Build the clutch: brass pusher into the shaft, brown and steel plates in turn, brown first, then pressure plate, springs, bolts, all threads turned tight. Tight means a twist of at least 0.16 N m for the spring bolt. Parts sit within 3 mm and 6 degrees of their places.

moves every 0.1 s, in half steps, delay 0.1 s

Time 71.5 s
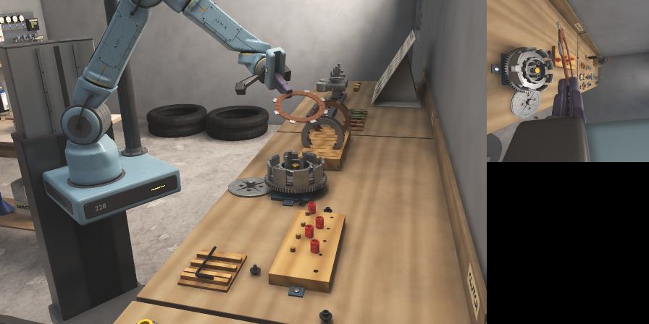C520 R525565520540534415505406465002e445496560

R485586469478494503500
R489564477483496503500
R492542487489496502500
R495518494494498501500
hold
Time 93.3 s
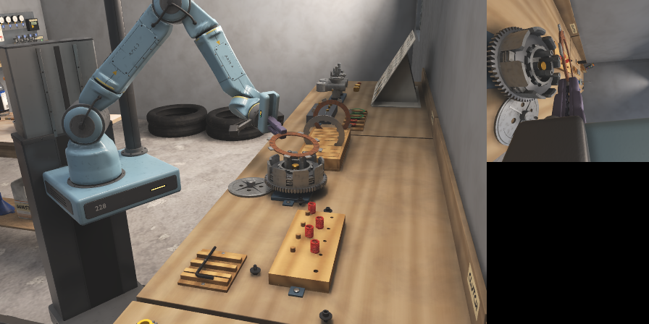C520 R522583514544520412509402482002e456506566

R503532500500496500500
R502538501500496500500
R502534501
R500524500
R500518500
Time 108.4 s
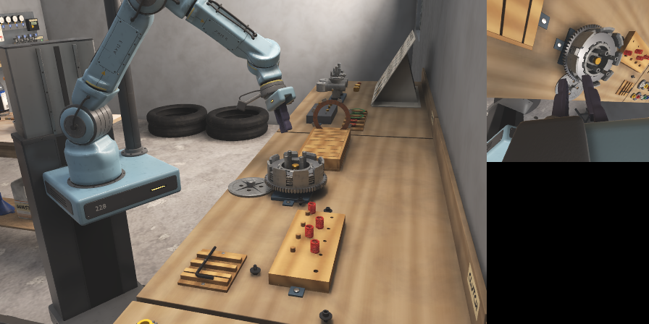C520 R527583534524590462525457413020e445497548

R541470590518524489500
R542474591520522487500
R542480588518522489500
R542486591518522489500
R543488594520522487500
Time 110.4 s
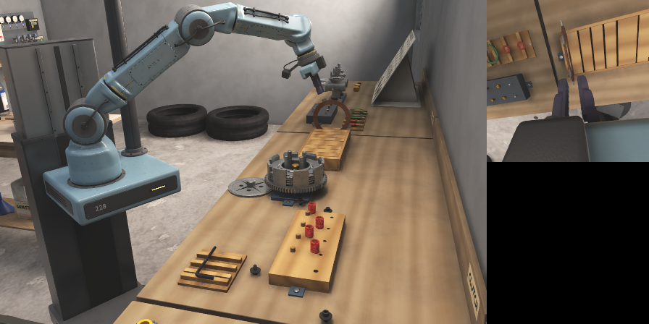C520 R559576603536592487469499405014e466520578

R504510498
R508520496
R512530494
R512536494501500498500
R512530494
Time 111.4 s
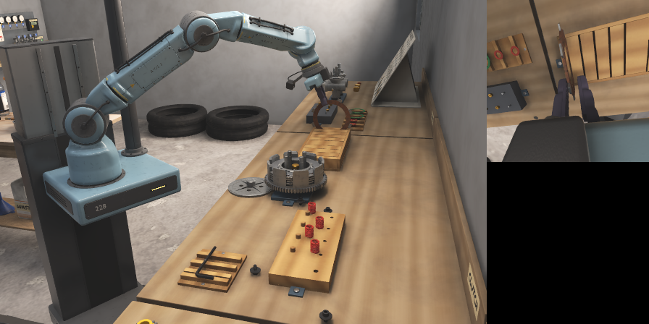C520 R562585601536592488469500405014e470525578

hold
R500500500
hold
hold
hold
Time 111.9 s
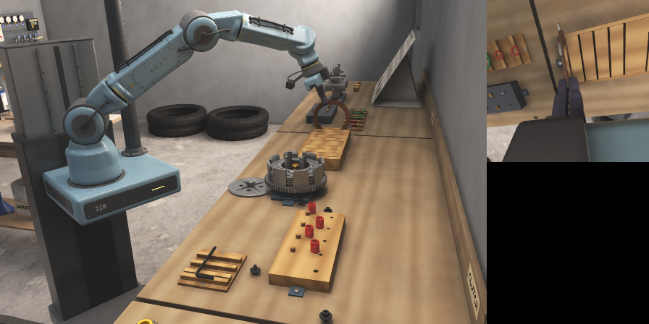C520 R562585601536592488469500405003e469524578

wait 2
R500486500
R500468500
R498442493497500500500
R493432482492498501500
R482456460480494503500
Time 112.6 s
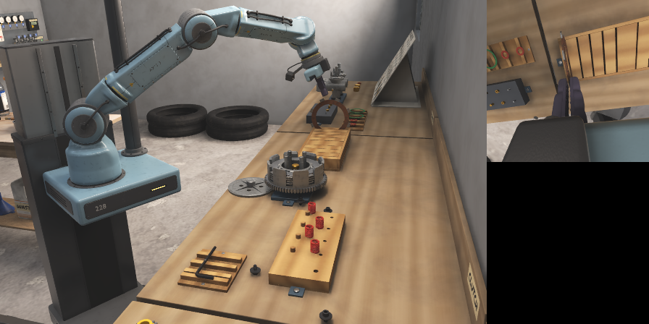C520 R562574599536592485469497405000e467522578

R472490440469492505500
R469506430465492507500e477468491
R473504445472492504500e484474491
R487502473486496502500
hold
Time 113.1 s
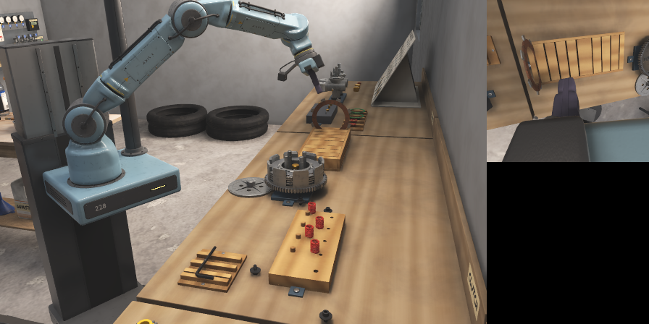C520 R555573585534588466476473407000e463515576

hold
R501502506504500498500
R503506517508502499514
R506512532517506497500
R513516547524506495500
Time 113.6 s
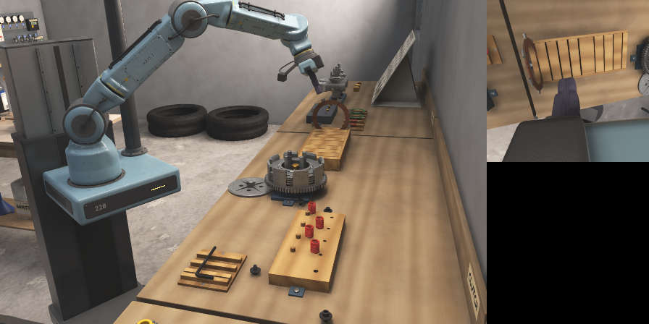C520 R556575589535589471474480406008e463516576

R514510555526506495500
R513506557527506497500
R510502547518506499500
R506500532511504498500
R503500517
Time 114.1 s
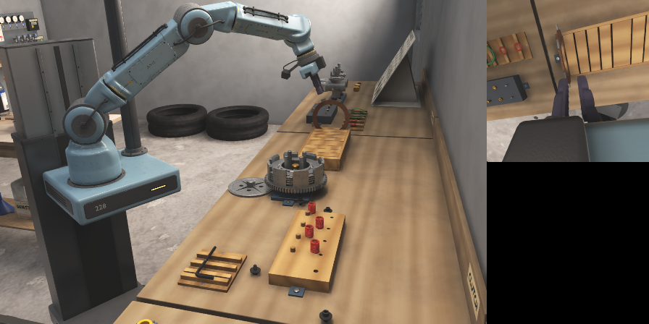C520 R559576602536592487469499405014e466520578

hold
R500500500
R500500500
R500502500
R504510498
R507520498
R509530494
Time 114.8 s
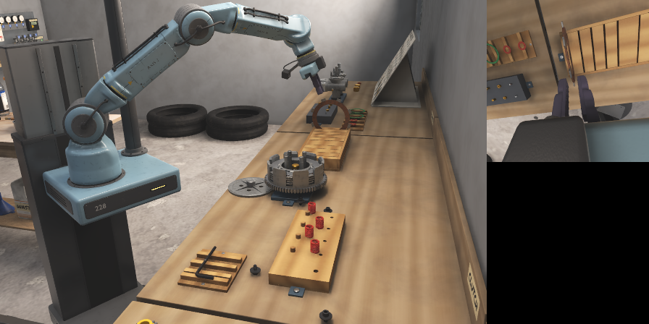C520 R560578603537592488469500405014e467521578

R510536493
R509530494
R508520496502500501500
hold
hold
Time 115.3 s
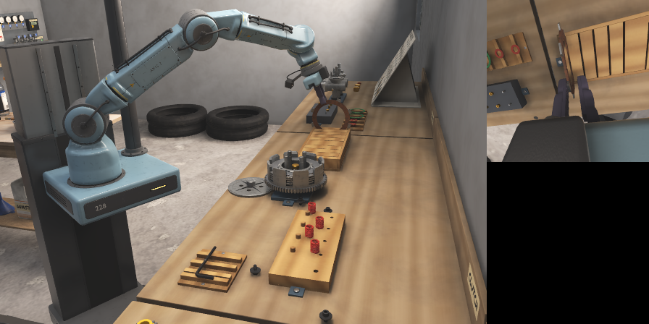C520 R562585601536593488469500405014e470524577

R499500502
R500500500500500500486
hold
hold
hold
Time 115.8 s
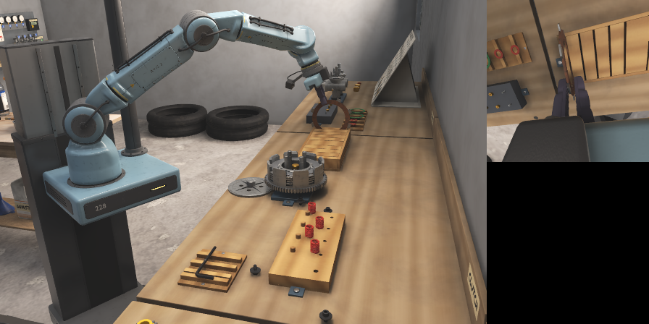C520 R562585601536593488469500405003e470524577

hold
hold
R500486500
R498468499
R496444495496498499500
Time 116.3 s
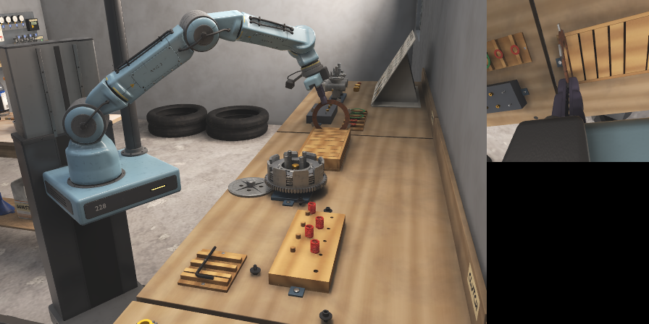C520 R562583601536593488469500405004e469523577

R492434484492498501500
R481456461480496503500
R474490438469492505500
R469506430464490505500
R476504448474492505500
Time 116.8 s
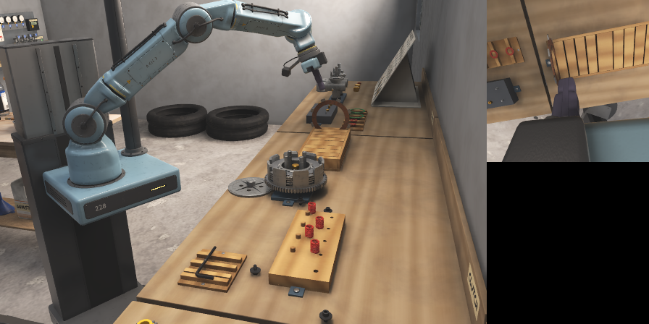C520 R557573591535590473473482405000e463516577

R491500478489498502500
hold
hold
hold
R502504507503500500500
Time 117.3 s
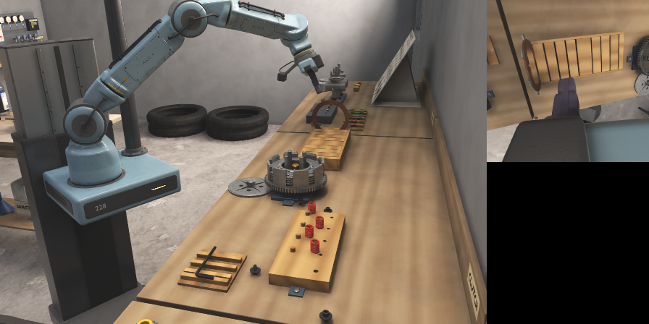C520 R555573586534588466476474407000e462515577

R503508517508502499514
R505512531517504497500
R510512544524506495500
R512510551525508496500
R510506554524506498500
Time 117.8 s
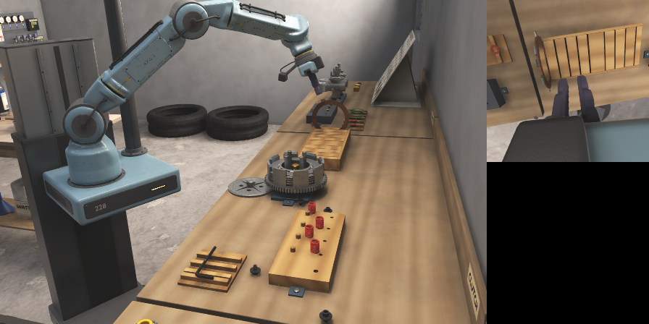C520 R557576594535591478472488405014e464517577

R510502544520504497500
R506500529511502498500
R504500515506502499500
hold
R500500500
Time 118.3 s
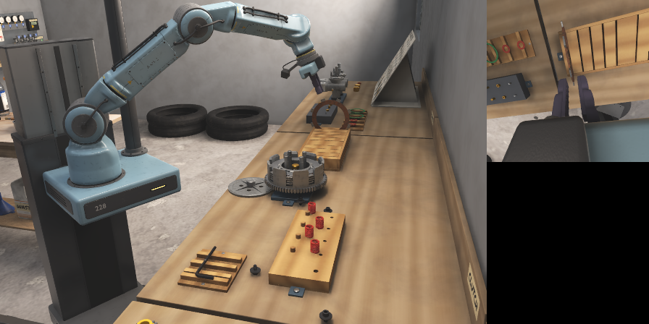C520 R559576603536592488468500405014e466519578

hold
R500502500
R504510498
R508520496
R512530494
R513534492
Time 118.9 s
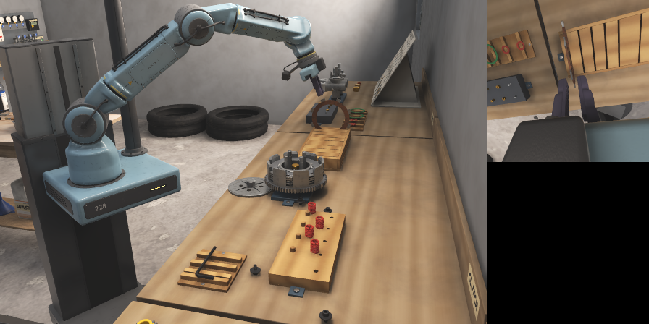C520 R560579602536592488468500405014e467521578

R510530493
R506520495
R503510500
hold
R500500500
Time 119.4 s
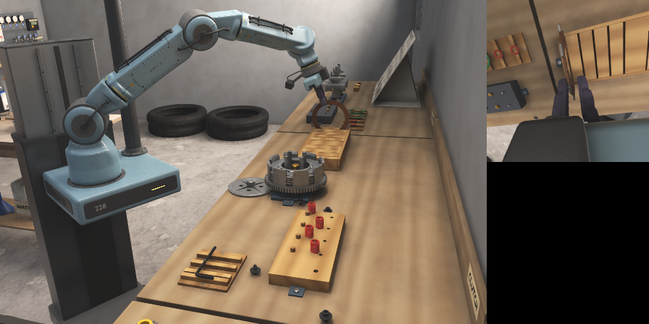C520 R562585601536592488468500405014e469524578

R500498500500500500486
R500500500
hold
hold
hold
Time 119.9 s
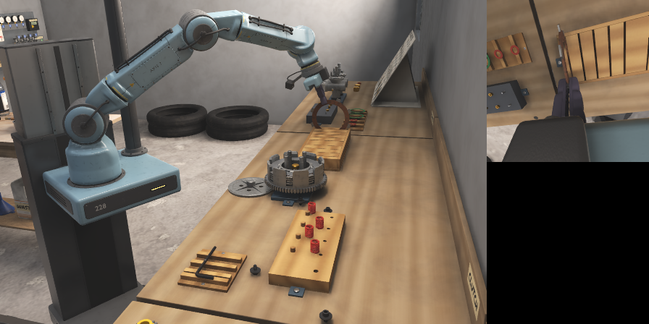C520 R562585601536592488468500405003e469524577

hold
R500492500
R500482500
R500470500
R500466500
R500464500
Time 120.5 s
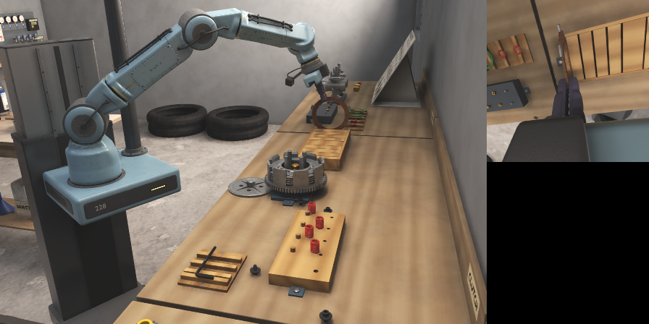C520 R562581601536592488468500405003e468523578

R501464498
R501470498
R500478500
R500488500
hold
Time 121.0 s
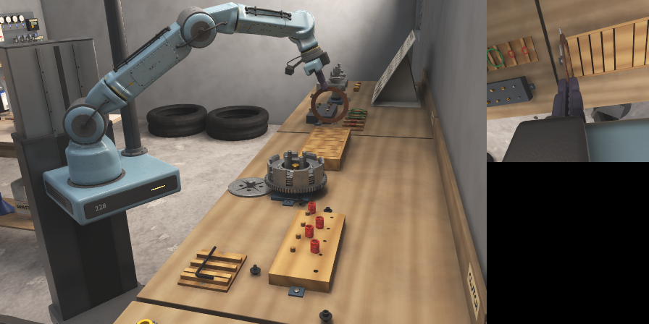C520 R562573601536592488468500405003e468522578

hold
R500502500
hold
hold
R496500489494498501500
R489502477489496502500
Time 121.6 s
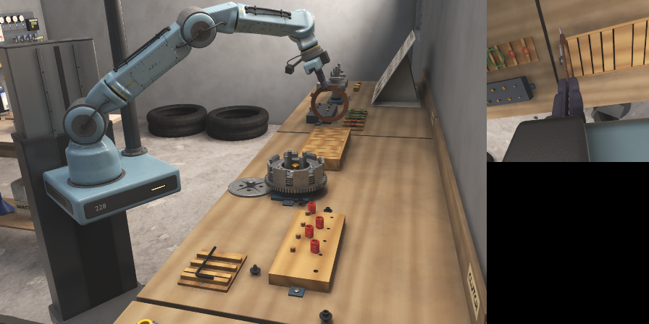C520 R561573600536592487469498405003e467521578

R482502460480494503500
R474504444471492506500
R469504435466492505500
R467506431464492505500
R468504429464492505500
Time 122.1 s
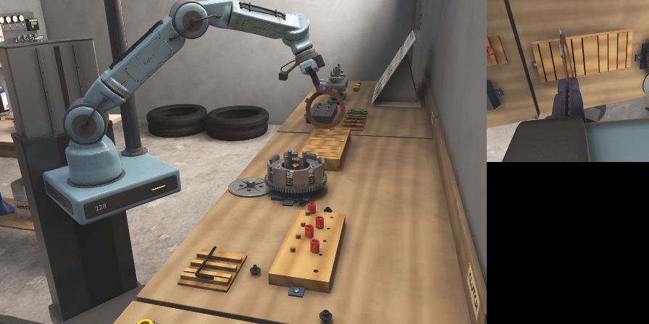C520 R554574585534587465476472407002e462514577

R468502429464490505500
R468502429464490505500
R468502429464490505500
R468500432464492505500
R468498432464492505500e483484500
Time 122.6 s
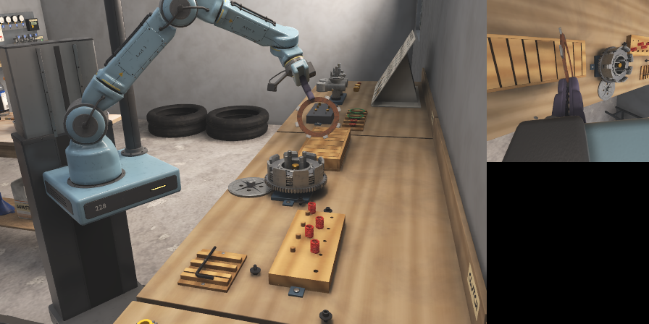C520 R545575565534573440487441421002e455507578

R471498431464492505500
R469498430464490505500
R468498432464490505500
R468500432464492505500
R469504430464492505500
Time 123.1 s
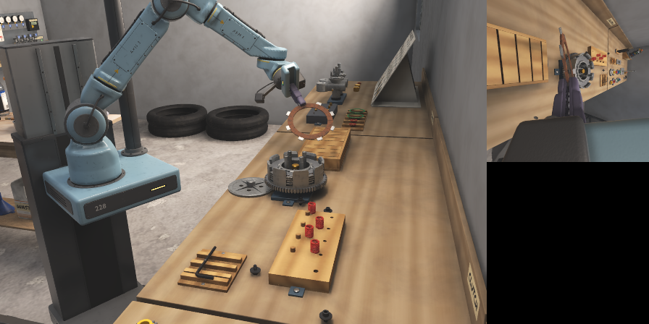C520 R537574545537550422497417445002e451504579

R466506428464490505500
R462514420466490505500
R461522414466492505500
R461528414466492505500
R464528421469492505500
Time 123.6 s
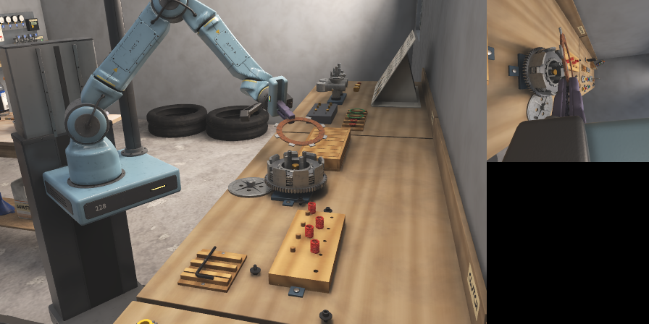C520 R527579523542525413505403475002e453506580

R471522441480494503500
R482514464489498502500
R492506484493500500500
R499502494497500500500
hold
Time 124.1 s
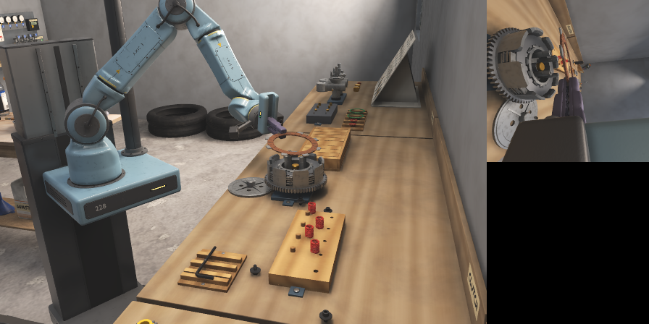C520 R522582514544516412507401486002e457509579

hold
R502508501500496500500
R502516501500492500500
R503528500501488498500
R504538501501488498500
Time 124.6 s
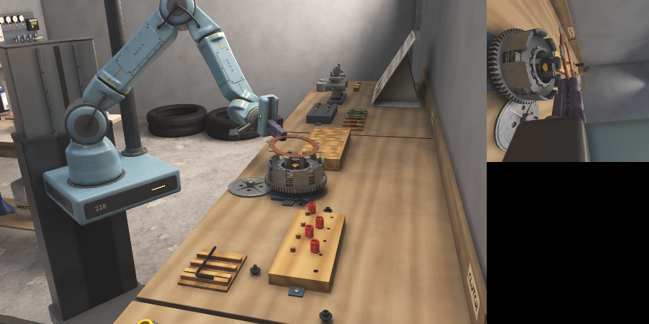C520 R523586514549516414507401486002e458511578

R503536500501492498500
R502528501
R500520500
R500516500
hold
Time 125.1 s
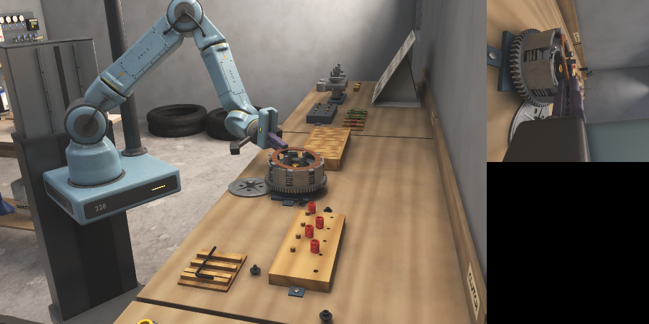C520 R523593515552515416507401486003e462515579

hold
R501502498
hold
hold
R500502500
R499502502
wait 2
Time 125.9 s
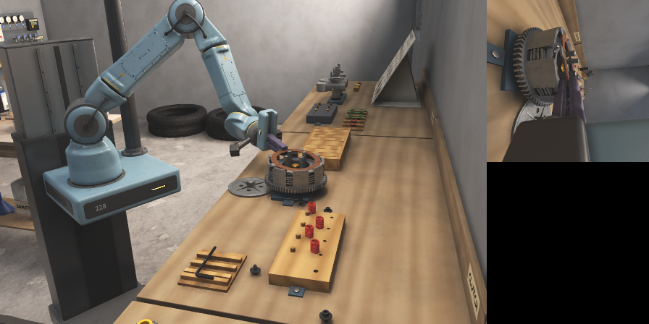C520 R523594515552516416507401486003e462515579

R500498500500500500510
R500500500500500500508
hold
R500500500
R499498502
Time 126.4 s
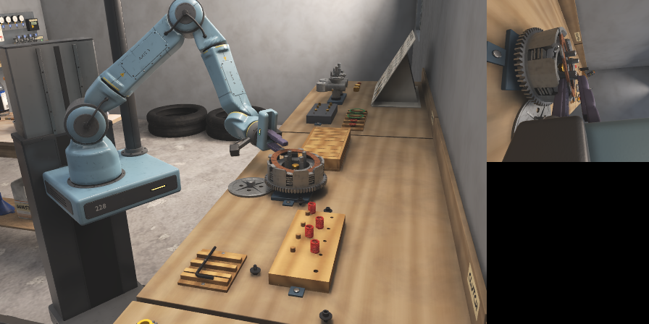C520 R523593515552516416507401486014e462515579

R493498512
R486500522502500501506
R489498519511500506500
R496496509522502514500
R498496503530504517500
